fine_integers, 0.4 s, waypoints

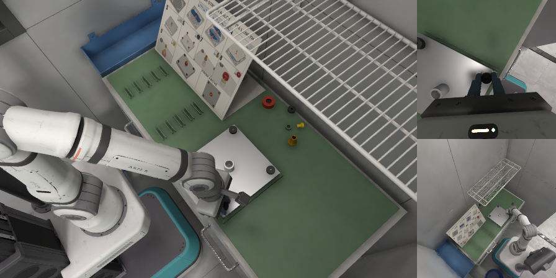R 361 -257 68, 11 -18 -98, -85 -53 0, 23. Base. Camera 262 -434 868, 21 41 -89, 80 -60 -9
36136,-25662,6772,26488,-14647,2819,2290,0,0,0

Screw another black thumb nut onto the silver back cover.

36150,-25668,6012,26484,-14644,2815,3788,0,1,0
